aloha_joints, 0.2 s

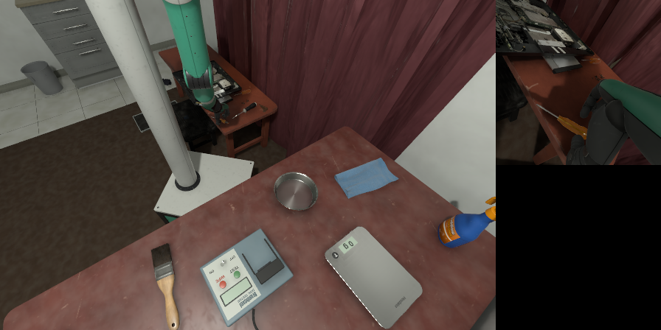R joints -109 3 39 -62 -23 89, 3 395 15, 0 0 -100, 28 96 0, 22, tips 24 28 133, 25 88 135, 8 55 93. Camera 391 -625 989, -13 58 -81, 98 21 0
[-1.895, 0.059, 0.688, -1.078, -0.397, 1.551, 0.19, 0.024, 0.028, 0.133, 0.025, 0.088, 0.135, 0.008, 0.055, 0.093]

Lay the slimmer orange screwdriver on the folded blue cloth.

[-1.895, 0.079, 0.639, -1.137, -0.385, 1.616, 0.19, 0.024, 0.028, 0.133, 0.025, 0.088, 0.135, 0.008, 0.054, 0.093]
